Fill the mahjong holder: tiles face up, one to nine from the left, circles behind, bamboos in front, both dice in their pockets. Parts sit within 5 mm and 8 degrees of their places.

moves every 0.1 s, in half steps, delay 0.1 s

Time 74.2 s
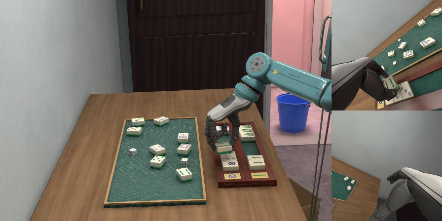C520 R541510653500600500407500536096t515488623i521606624m504606625e599505692 L536640563499600499598501520022t515480624i515430626m507456565e610599514

L574506597502526498500e513528532
L564510585502522500500e513528532
L549514567500518500500
L531512541500512498500
L514508520
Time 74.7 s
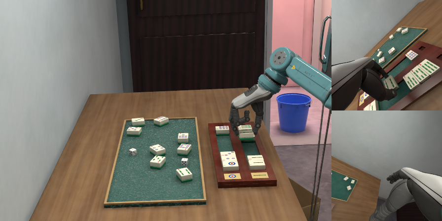C520 R541510653500600500407500536096t515488623i521606624m504606625e599505692 L553642585499600499600501500022t515480624i515430626m507455563e613605521

L504504508502502500500
hold
hold
hold
L500508500500502498500
L500518500498502496500
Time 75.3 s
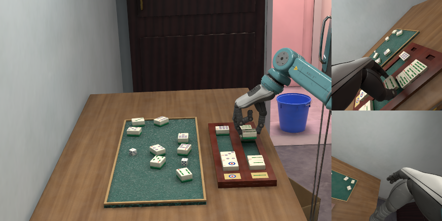C520 R541510653500600500407500536096t515488623i521606624m504606625e599505692 L554643586500600500600500498022t515480624i515430626m507455563e614606521

L500522500
L500520500
L500516502
L500512502
L500508502
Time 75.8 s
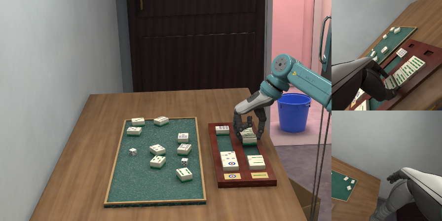C520 R541510653500600500407500536096t515488623i521606624m504606625e599505692 L554648587501600499600499497022t515480624i515430626m507455563e614606522

hold
hold
hold
L500502502t500493499i501507499
L500502504t501500500i500501500
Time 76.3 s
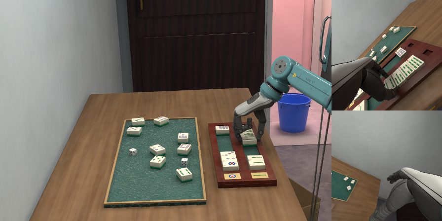C520 R541510653500600500407500536096t515488623i521606624m504606625e599505692 L554649587501600499600499497023t515480624i515429626m507455563e615606522

L500502502500502502500t500501500i500499500
L500500500t500502500i500499500
L500496500500500500500t500502500i500498500
L498488500t500502500i500498500
L490476500500504500500t500507500i500491500m500501504
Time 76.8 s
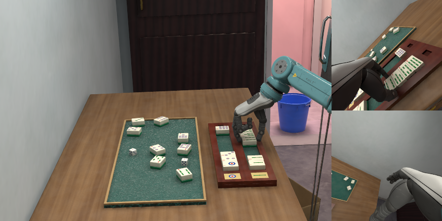C520 R541510653500600500407500536096t515488623i521606624m504606625e599505692 L554648587501600499600499497027t515483624i514427626m507455563e614606523

L476466498498510500500t500508500i500490500m500502507
L442464495494526500500t500505500m500502507
L410470492492540500500i501497499m500500506e414462474
L386480488490550502500m500499504e403450472
L376490488490554504500m500499503e408446480
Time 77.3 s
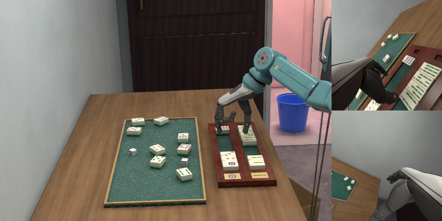C520 R541510653500600500407500536096t515488623i521606624m504606625e599504692 L536641585499600493595499469038t515490624i515418625m507457572e597599518

L374496488492556506500e416450490
L374498488492558506500e422454501
L374500486492558508500e426462515
L376500486494556508500
L394504488494548508500
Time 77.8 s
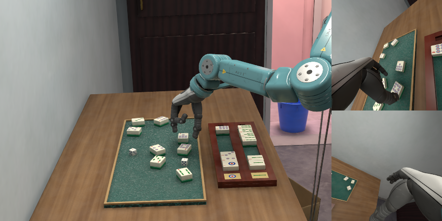C520 R541510653500600500407500536096t515488623i521606624m504606625e599504692 L502640582489599488567499426038t515490624i515417625m507456574e576588520

L416508492496536508500
L448512495498524506500
L474510498500512504500
L492506500500506502500
hold
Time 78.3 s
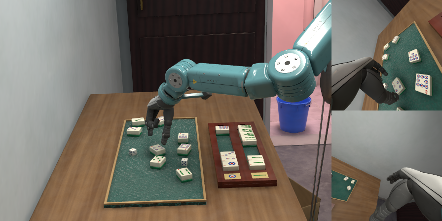C520 R541510653500600500407500536096t515488623i521606624m504606625e599504692 L489642581482598490552500414038t515490624i515417625m507456574e569587527

hold
L500516498t500497500i500503500
L500528498t500495500i500505500
L502534500i500505500
L502530502t500496500i500505500
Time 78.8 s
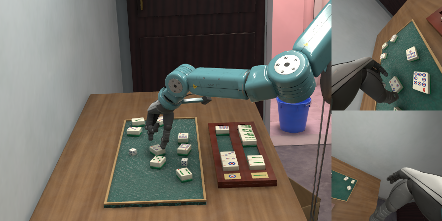C520 R541510653500600500407500536096t515488623i521606624m504606625e599504692 L489647581482598490551500414032t515486624i515422625m507456574e569588528

L502524500498500500500t500496500i500505500
L500514500t500496500
L500508500t500496500i500504500
L500502500t500496500i500504500
L500490500t500496500i500504500
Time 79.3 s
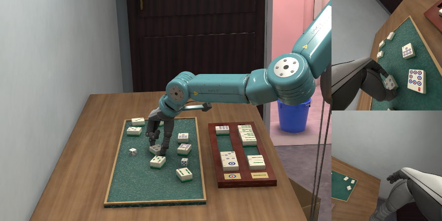C520 R541510653500600500407500536096t515488623i521606624m504606625e599504692 L489650581482598489551500414024t515481625i515428625m507456574e569589530

L502480500t500498500i500501500
L508468498500494500500t500493499i500505499m500500499
L522464496500486500500t501489498i501510498m500500497
L552468491500468500500t501488497i502512497
L584474486500450500500t501487497i502514497m500500497
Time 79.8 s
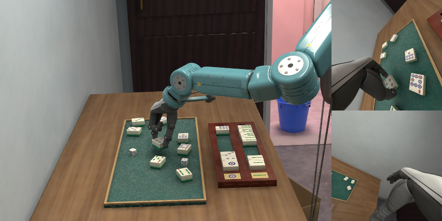C520 R540510653500600500407500536096t515488623i521606624m504606625e599504692 L495643580484598487561499421021t515479624i515429625m507456571e573588523

L606482482500436500500m500500497
L614488482500428500500m500500497
L616498482500426500500m500500497e574540489
L612504480500428500500
L598510482500436500500m500500497
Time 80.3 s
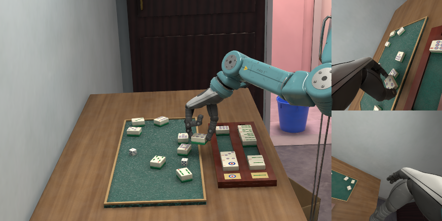C520 R541510653500600500407500536096t515488623i521606624m504606625e599504692 L525641574494598480596500471021t515479624i516429625m507456567e592595516

L578512487500450500500
L550512493500468498500m500500497
L526510498500484498500
hold
L502504500498498498500m500499499
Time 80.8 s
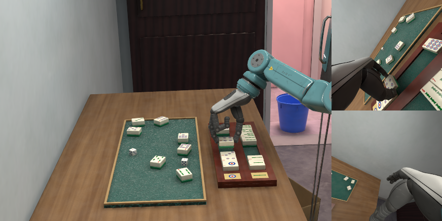C520 R541510653500600500407500536096t515488623i521606624m504606625e599504692 L537643572499598480600500498021t515479624i516429625m507456563e600600518

hold
hold
L502510502
L502518502500500502500
L502522500
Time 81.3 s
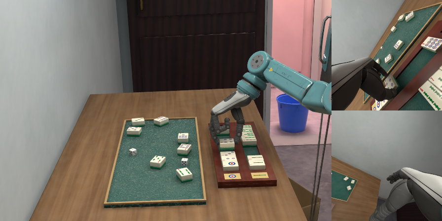C520 R541510653500600500407500536096t515488623i521606624m504606625e599504692 L537645572499598479600500498022t515479624i516429625m507455563e600601519

L502520500
L500518498
L500514498
hold
L500502500
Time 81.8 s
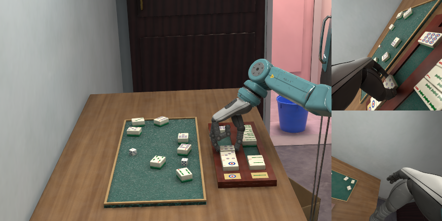C520 R541510653500600500407500536096t515488623i521606624m504606625e599504692 L537649572499598479600501498022t515479624i516429625m507455563e602602519

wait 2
L500500498t501490498i501510498
L500502496t500497500i500503500
Lt500501500i500499500
Lt500501500i500499500
L500496500t500502500i500498500
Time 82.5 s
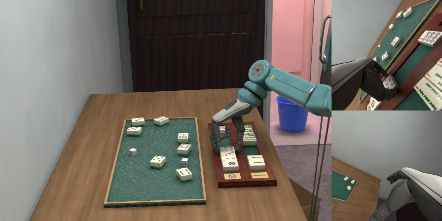C520 R541510653500600500407500536096t515488623i521606624m504606625e599504692 L537649571499598479600501498024t515480624i516427625m507455563e602601519

L498488500500498500500t500502500i500498500
L490474498502492500500t500505500i500495500m500500502
L478466494504484500500t500508500i500492500m500501506
L446464487506462502500i500493500m500502507
L414470482510440502500m500501507
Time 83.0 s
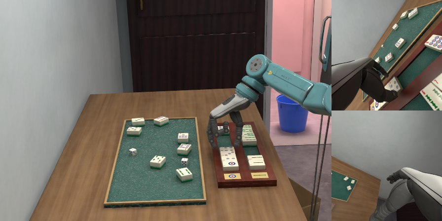C520 R541510653500600500407500536096t515488623i521606624m504606625e599504692 L534644570501598481600501507034t515487624i516420625m507456567e598603523

L392480476512424504500m500500505e430524583
L384490474514418506500m499500504
L381494472512414510500
L385498472510416512500m500500501
L402504478508428512500
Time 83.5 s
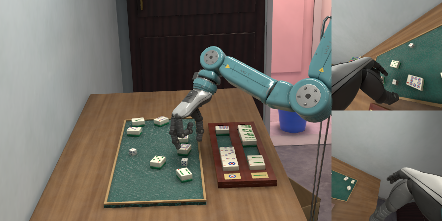C520 R541510653500600500407500536096t515488623i521606624m504606625e599504692 L504640564505600495570500572037t515490624i516418625m506457574e578605547

L422508481504444510500
L452510487502464508500
L476508492500482504500
L490506496
L496502500500498502500
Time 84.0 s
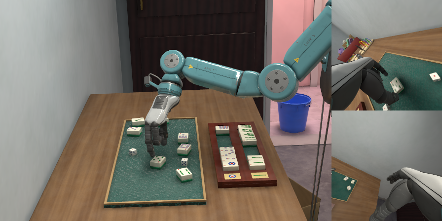C520 R541510653500600500407500536096t515488623i521606624m504606625e599504692 L490642561501600500539500592037t515490624i516418625m506457574e567600558

hold
hold
L500514498t500497500i500503500
L500528498498500500500t500495500i500505500
L500534500t500495500
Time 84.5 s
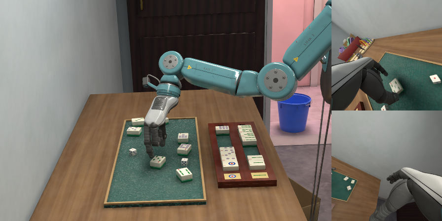C520 R541510653500600500407500536096t515488623i521606624m504606625e599505692 L489644561500600500538500592035t515488624i516419625m506457574e568600558

L500530500t500496500i500505500
L502522500t500496500i500505500
L500514500t500496500i500505500
L500508500t500496500i500504500
L500500500t500496500i500504500
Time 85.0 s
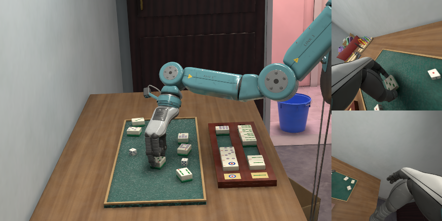C520 R541510653500600500407500536096t515488623i521606624m504606625e599505692 L489650561500600500538500592024t515481624i516427625m506457574e568601559

L500490500t500496500i500502500
L502480500500502500500t500497500i500503500
L510470502500506500500t500493499i500508499m500500498
L524466506500512500500t500488498i501513497m500500497e517510470
L554468515500530500500m500500497
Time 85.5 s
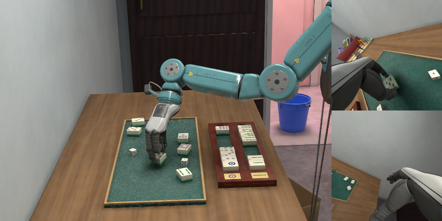C520 R540510653500600500407500536096t515488623i521606624m504606625e599504692 L491645562500600500541501591022t515480625i515429626m506457573e570602556

L588472522500548500500t501485497i502514497m500500497
L615482530500560498500m500500497
L627490534500566498500m500500497
L629496536500568498500m500500497
L629500536500570498500e590488408
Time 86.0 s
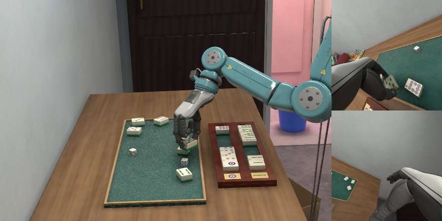C520 R541510653500600500407500536096t515488623i521606624m504606625e599504692 L517640569499600499579501561021t515479624i516429625m507457568e594609535

L629504536500570498500t501486497m500500497e582472406
L625508534502566498500e574462415
L607512530502556498500e561460431
L584514524502546498500m500499498e543462447
L554512515500530498500e523474468
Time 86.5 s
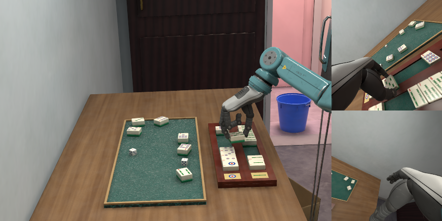C520 R541510653500600500407500536096t515488623i521606624m504606625e599504692 L548641577499600500600501508021t515479624i516429626m507457565e612600515

L526508508500514500500
L508504504
L502502500502502498500
hold
L500500500500500500500
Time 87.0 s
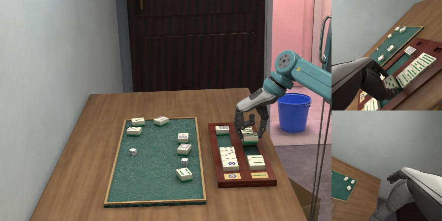C520 R541510653500600500407500536096t515488623i521606624m504606625e599504692 L554643579500600500600500497021t515479624i516429626m507456563e614598513

hold
hold
L500508500500498500500
L500518500500496500500
L500522500
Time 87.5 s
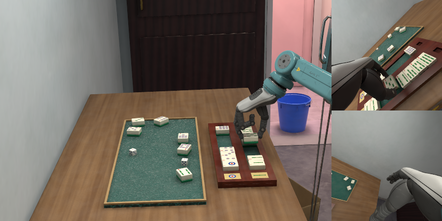C520 R541510653500600500407500536096t515488623i521606624m504606625e599504692 L554644579500600500600500498021t515479624i516429626m507456563e614599514

L500520500
L500516502
L500514504
L500508502
hold
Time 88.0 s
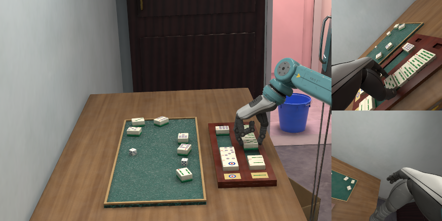C520 R541510653500600500407500536096t515488623i521606624m504606625e599504692 L554649579500600500600500499021t515479624i516429626m507456563e616600515

hold
L502502502t501493499i501507499
L502504502t501500500i500501500
Lt500501500i500499500
L500500500t500502500i500499500
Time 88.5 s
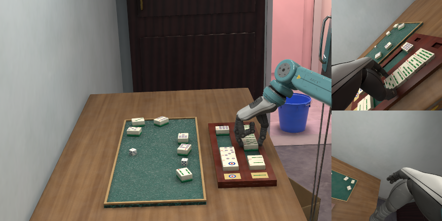C520 R541510653500600500407500536096t515488623i521606624m504606625e599504692 L554649579500600500600500499024t515480624i516428626m507456563e616601515

L500494500t500502500i500498500
L498488502t500503500i500498500
L492476506t500508500i500492500m500501504
L478466514504500502500i500491500m500501507
L449464533508498502500m500501507
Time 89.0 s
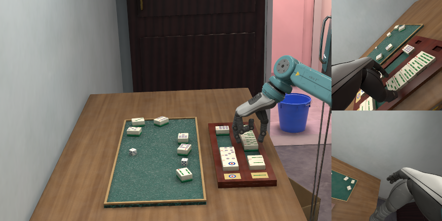C520 R541510653500600500407500536096t515488623i521606624m504606625e599504692 L552645581499600501600501499034t515487624i515420626m507457567e614601516

L421470553512494500500m500500506
L399480568514494500500m500499504e421536575
L389490574516494500500m500499503e417528580
L387496576518494500500e422520583
L387498578518494502500
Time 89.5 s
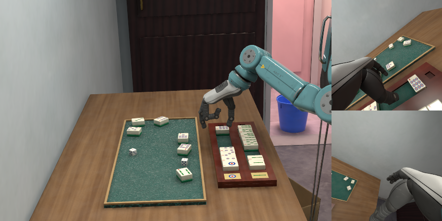C520 R540510653500600500407500536096t515488623i521606624m504606625e599505692 L526640599500599514600500505038t515489624i515417626m507456574e594609535

L385500578518494504500
L385500576518494502500
L387502576518494502500
L387502576516494504500
L387502576516494504500
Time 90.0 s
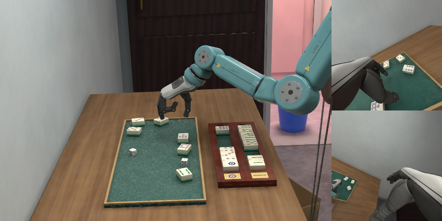C520 R541510653500600500407500536096t515488623i521606624m504606625e599505692 L496640620498596529600499510038t515489624i515417626m507456574e576606560

L391502572516492504500
L405506562516494504500
L425512549512494504500
L455514531506496504500
L478512514
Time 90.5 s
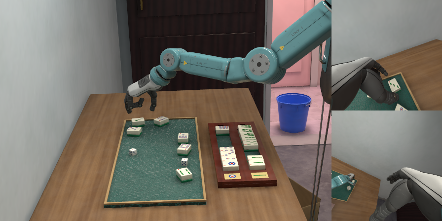C520 R540510653500600500407500536096t515488623i521606624m504606625e599505692 L474641636495592539599500514038t515489624i515417626m507456574e562593580

L492510502502500502500
hold
hold
hold
L500514500t500497500i500501500
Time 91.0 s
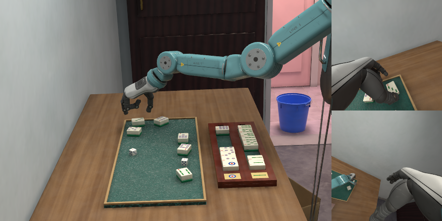C520 R541510653500600500407500536096t515488623i521606624m504606625e599505692 L473642636494591540599500514038t515489624i515417626m507456574e562592581

L498528500t500495500i500503500
L498532502i500504500
L500530502t500496500i500504500
L500522500t500496500i500505500
L500514498i500505500
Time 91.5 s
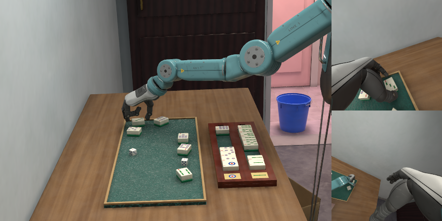C520 R541510653500600500407500536096t515488623i521606624m504606625e599505692 L473649636494591540599500514029t515483624i516422626m507456574e561590584

L500508500t500496500i500506500
L500502500t500496500i500506500
L500490500t500496500i500507500
L502480498t500499500i500503499
L508470494t500494499i500507498m500500499
